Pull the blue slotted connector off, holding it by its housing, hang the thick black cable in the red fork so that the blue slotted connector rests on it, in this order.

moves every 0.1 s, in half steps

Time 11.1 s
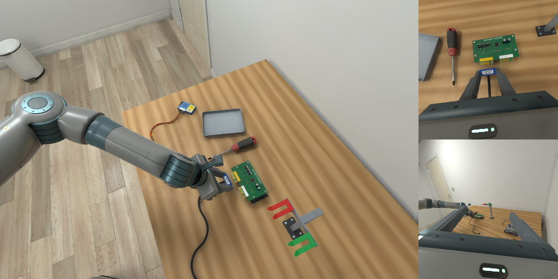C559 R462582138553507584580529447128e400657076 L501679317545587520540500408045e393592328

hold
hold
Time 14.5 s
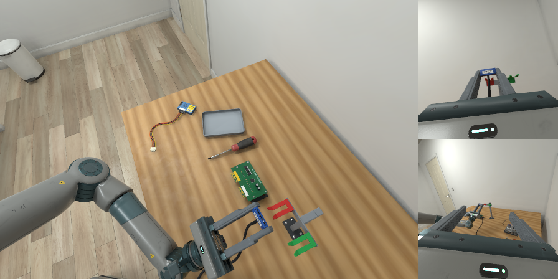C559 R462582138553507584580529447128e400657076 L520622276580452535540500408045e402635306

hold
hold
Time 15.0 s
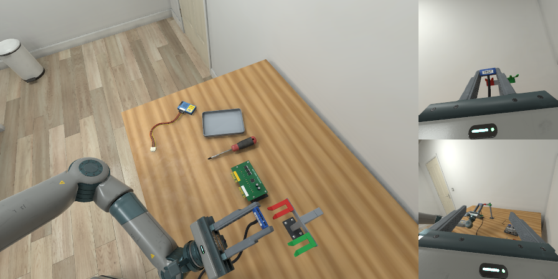C559 R462582138553507584580529447128e400657076 L520622277580452535540500408045e402635306

L525496511
L535496515
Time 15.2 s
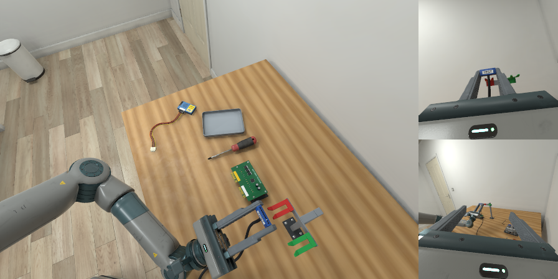C559 R462582138553507584580529447128e400657076 L522622278580451535540500408045e403635305

L541496518
L541498518
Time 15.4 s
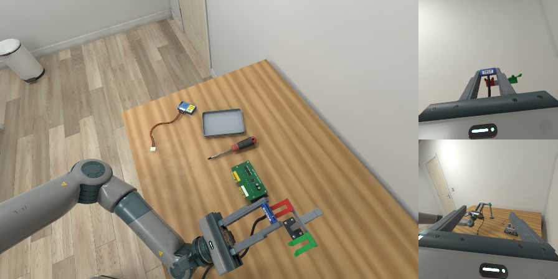C559 R462582138553507584580529447128e400657076 L526622279580451535540500408045e404635304

L538500515
L533500514
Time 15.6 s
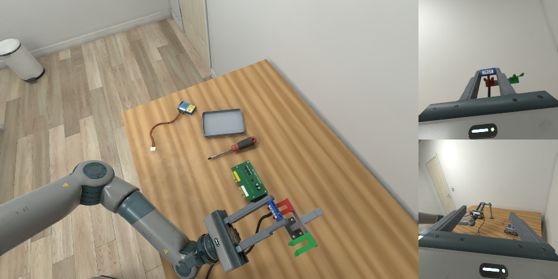C559 R462582138553507584580529447128e400657076 L529622281580451535540500408045e406635303

L527504511
L519508509
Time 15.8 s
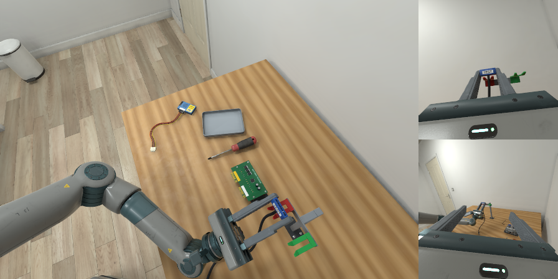C559 R462582138553507584580529447128e400657076 L531622281580451535540500408045e407636302

L512510505
L506512503
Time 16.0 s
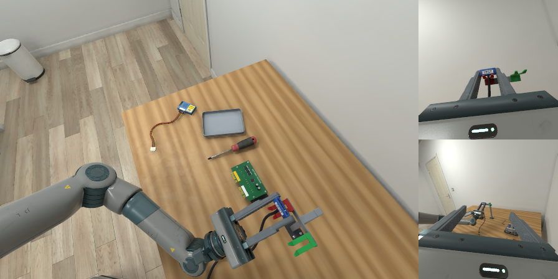C559 R462582138553507584580529447128e400657076 L533624282580451535540500408045e408636302

L503508500
hold
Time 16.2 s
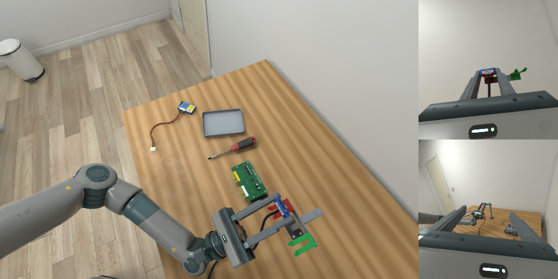C559 R462582138553507584580529447128e400657076 L533624282580452535540500408045e408636301

hold
hold
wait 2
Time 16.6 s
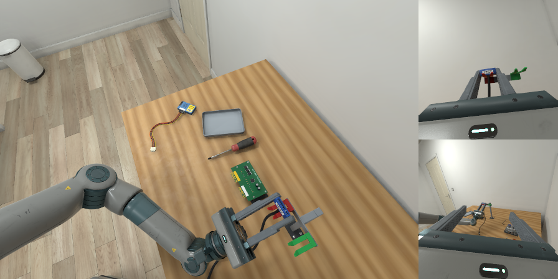C559 R462582138553507584580529447128e400657076 L533625282580451535540500408045e408636301

L499498499500500500527
hold
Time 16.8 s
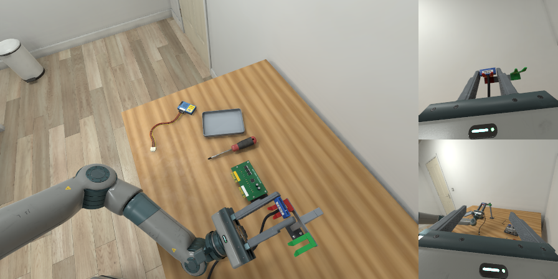C559 R462582138553507584580529447128e400657076 L533625282580452535540500408065e408636301

hold
hold
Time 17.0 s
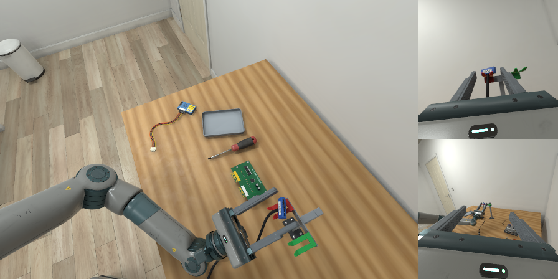C559 R462582138553507584580529447128e400657076 L533625282580452535540500408072e408637301

L493496496
L484496494
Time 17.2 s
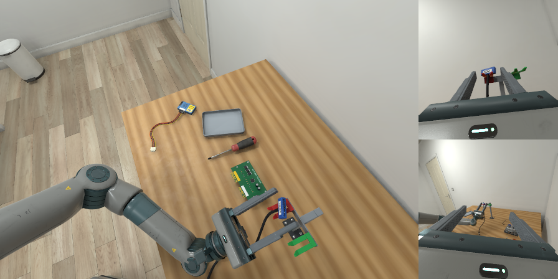C559 R462582138553507584580529447128e400657076 L533625282580452535540500408072e408637301

L470496486
L452496478499500504500
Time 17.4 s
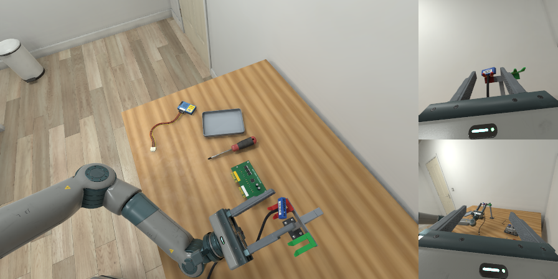C559 R462582138553507584580529447128e400657076 L531625281580452535540500408072e407637302

L433496469495500512500
L415496463491500522500
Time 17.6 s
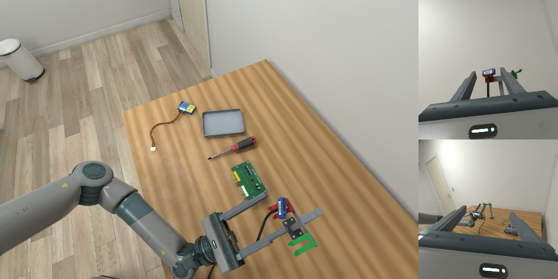C559 R462582138553507584580529447128e400657076 L526625279582455536540500408072e404636303

L409494461489500527500
L413494462487500529500e464472537
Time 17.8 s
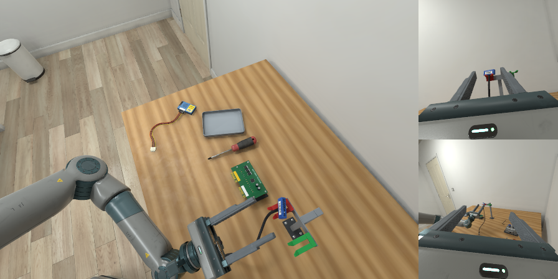C559 R462582138553507584580529447128e400657076 L520625277585461537540500408072e400635307

L429494468490500523500
L446494476492500517500
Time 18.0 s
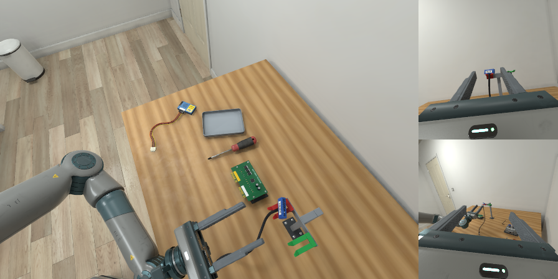C559 R462582138553507584580529447128e400657076 L513624273588470538540500408072e398632310

L467496483495500512500
L481496491
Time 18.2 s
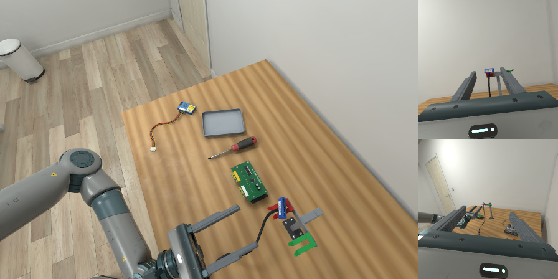C559 R462582138553507584580529447128e400657076 L510624272589474538540500408072e396631311

hold
hold
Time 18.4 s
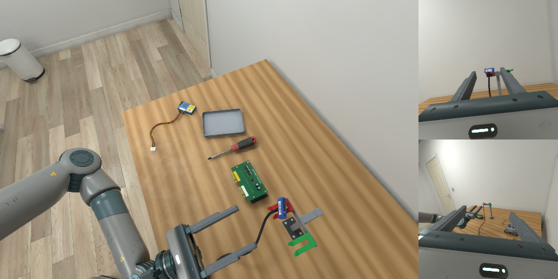C559 R462582138553507584580529447128e400657076 L510624272589474538540500408072e396631311

hold
hold
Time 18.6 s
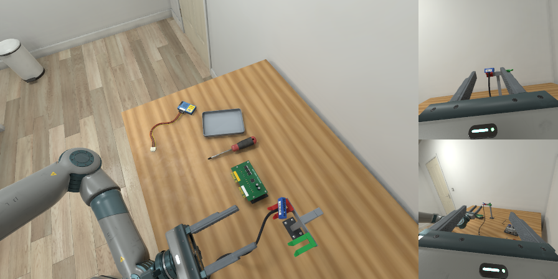C559 R462582138553507584580529447128e400657076 L510624272589474538540500408072e396631311

hold
hold
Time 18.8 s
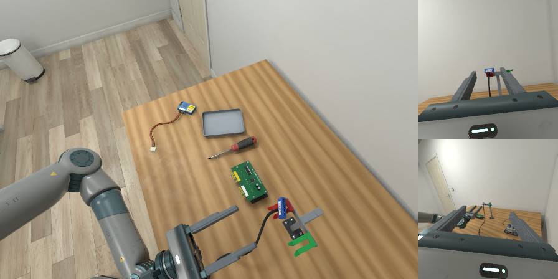C559 R462582138553507584580529447128e400657076 L510624272589474538540500408072e396631311

hold
hold
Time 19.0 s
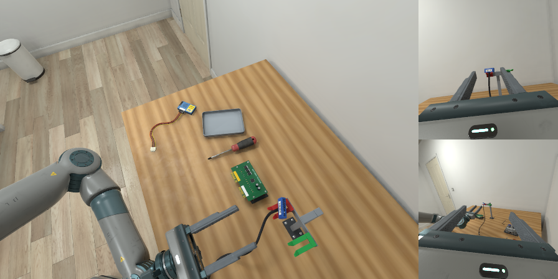C559 R462582138553507584580529447128e400657076 L510624272589474538540500408072e396631311

done
